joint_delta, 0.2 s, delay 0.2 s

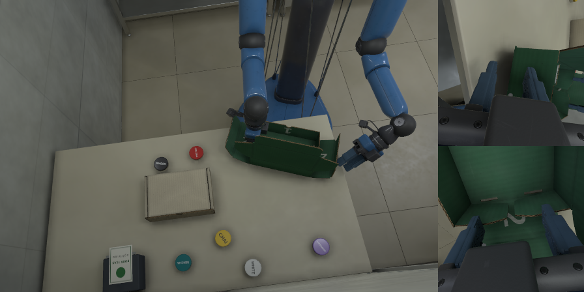R joints -13 11 97 0 -109 -76, 484 -118 81, -1 0 -100, 100 -1 -1, 80. L joints 22 -2 95 50 -77 -14, 515 215 71, 52 -59 -61, 0 -72 70, 38. Torso joints 724. Base. Camera 975 -57 1159, -37 -15 -92, -24 97 -7

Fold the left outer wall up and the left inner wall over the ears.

R502501488502503499499 L381467562426570597509 B500500500
